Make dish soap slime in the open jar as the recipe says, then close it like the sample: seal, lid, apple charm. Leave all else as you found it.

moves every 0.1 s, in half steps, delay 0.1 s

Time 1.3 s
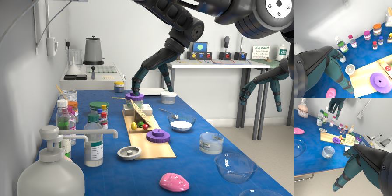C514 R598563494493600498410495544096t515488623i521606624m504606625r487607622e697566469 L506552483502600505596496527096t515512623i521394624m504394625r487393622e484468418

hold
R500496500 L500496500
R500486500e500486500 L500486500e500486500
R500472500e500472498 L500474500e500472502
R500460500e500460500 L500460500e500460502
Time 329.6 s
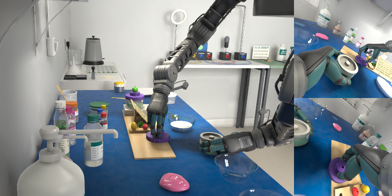C514 R514595508500600499467499406038t515519624i524571625m506573625r490541557e563508601 L560599490442546568576501565070t515494624i524409625m506409625r490457556e585528405

Rr500501499
hold
hold
hold
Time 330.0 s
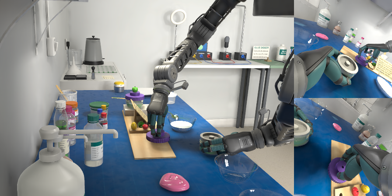C514 R514595508500600499467499406038t515519624i524571625m506573625r490542556e563508601 L560599490442546568576501565070t515494624i524409625m506409625r490457556e585528405

hold
hold
hold
hold
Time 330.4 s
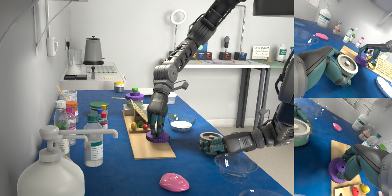C514 R513595508500600499467499406038t515519624i524571625m506573625r490542556e563508601 L560599490442546568576501565070t515494624i524409625m506409625r490457556e585528405

hold
hold
hold
R500488502
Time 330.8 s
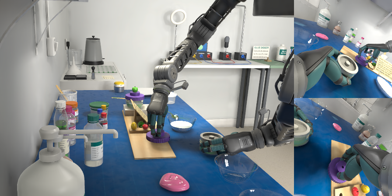C514 R514595508500600499467499406038t515519624i524571625m506573625r490542556e563508601 L560599490442546568576501565070t515494624i524409625m506409625r490457556e585528405

R503472503500496500500
R512452511500486500500
R524438522500472500500
R539428536500456498500t503522495i498489497m500489497r500501500
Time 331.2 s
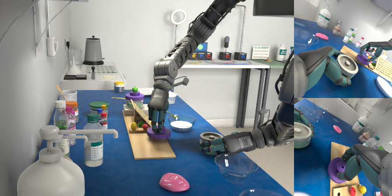C514 R515590509499600499471499404038t515519624i524572625m506573625r490542556e563505604 L560599490442546568576501565070t515494624i524409625m506409625r490457556e585528405

R551424547500442498500t503525494i498487497m500488497
R557422548500434498500t503528493i498486497m500486496
R557424546500432498500t503529492
R556430540500432498500i498485496
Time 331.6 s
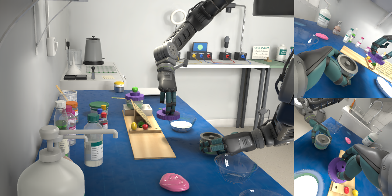C514 R526572519500600500515500401038t516519624i524571625m507572625r490543556e561488615 L560599490442545568576501565070t515494624i524409625m506409625r490457556e585528405

R553434537500432498500
R549442528500430498500
R546450521500430498500
R544458512500430498500
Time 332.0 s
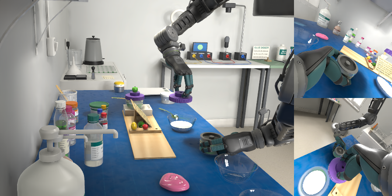C514 R537559526499600500560500420037t516519624i524571625m507572625r490543556e561482618 L560599490442545568576501565070t515494624i524409625m506409625r490457556e585528405

R541464508500432498500
R537470500500432498500
R534476496500432498500
R531482489500432500500
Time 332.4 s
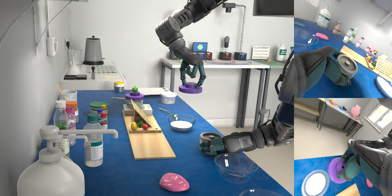C514 R545552528500600499591500458037t516519624i524571625m507572625r490543556e556486613 L560599490442545568576501565070t515494624i524409625m506409625r490457556e585528405

R531488483500432500500
R528492478502432500500t502522495i499490498m499490497
R525498473502432500500t502521496e451534437
R522504466500432500500t502524494i499488497m500489496e447532428
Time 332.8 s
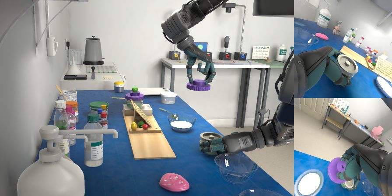C514 R551550524499600500600501507038t516519624i524571625m506572625r490543556e547493602 L560599490442546568576501565070t515494624i524409625m506409625r490457556e585528405

R520512459500432498500t502522495i499489497m500489497e437518420
R517518453500432498500t502525494i498488497m500488496e423500406
R515524446500434500500t502528493i498486497m499487496e418482395
R510532439500434500500t502530492m499486496e419476379
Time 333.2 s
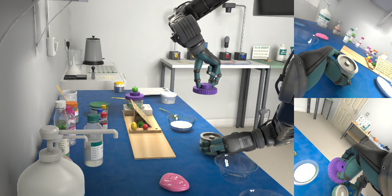C514 R556553515500600500584500554038t516519624i524571625m506572625r490543556e532494583 L560599490442545568576501565070t515494624i524409625m506409625r490457556e586528405

R507538434500432500500i498486496m500486495e427470364
R504546429500432500500i498485496e442468353
R503548427498434500500e469484359
R502550429498438500500
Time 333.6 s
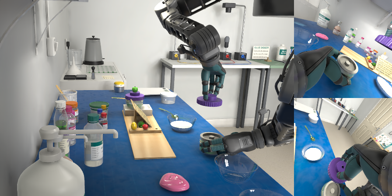C514 R557560503500600500554500584037t515519624i524571625m507572625r490543556e521489561 L560599490442545568576501565070t515494624i524409625m506409625r490457556e585528405

R504550437500446500500
R504550458500464500500
R501546478498482500500
R499530494
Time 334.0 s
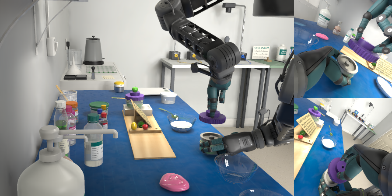C514 R557572490500600500517500599037t515519624i524571625m507572625r490543556e522493539 L560599489442546568576501565070t515494624i524409625m506408625r490457556e585528405

Rt503526493i498488497m499488496
R500500500t502521495i499490498m499490497
hold
hold
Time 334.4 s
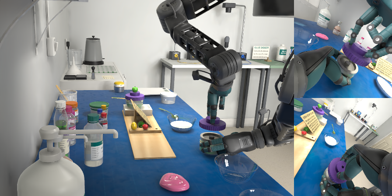C514 R557574489500600499516500599038t515519624i523571625m506572625r490543556e523493538 L560599490442546568576501565070t515494624i524409625m506409625r490457556e585528405

hold
hold
hold
hold
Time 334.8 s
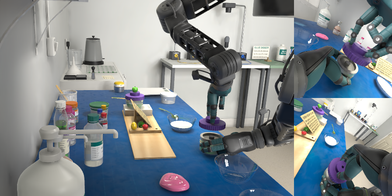C514 R557574489500600499516501599038t515519624i524571626m506572625r490543556e523493538 L560599490442546568576501565070t515494624i524409625m506409625r490457556e585528405

hold
hold
hold
hold
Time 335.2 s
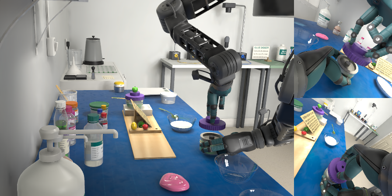C514 R557574489500600499516501599038t515519624i524571626m506572625r490543556e523493538 L560599490442546568576501565070t515494624i524409625m506409625r490457556e585528405

hold
hold
hold
hold
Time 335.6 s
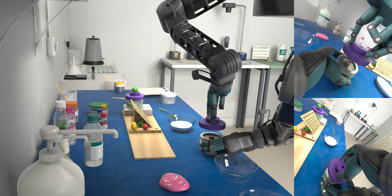C514 R557574489500600499516501599038t515519624i524571626m506572625r490543556e523493538 L560599490442546568576501565070t515494624i524409625m506409625r490457556e585528405

hold
hold
hold
hold
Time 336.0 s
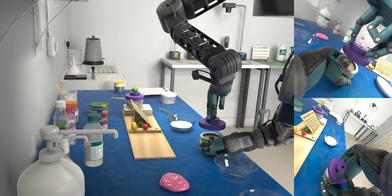C514 R557574489500600499516501599038t515519624i524571626m506572625r490543556e523493538 L560599490442546568576501565070t515494624i524409625m506409625r490457556e585528405

hold
hold
hold
hold
